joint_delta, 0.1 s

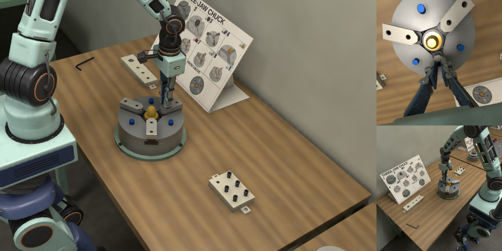R joints -30 27 -35 119 24 41 162, 443 0 133, -1 0 -100, 6 100 0, 11. Torso joints 395. Base. Camera -211 -955 1049, 47 59 -66, 82 -56 8

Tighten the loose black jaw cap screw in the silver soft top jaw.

R477508471502524503524515 B500500500
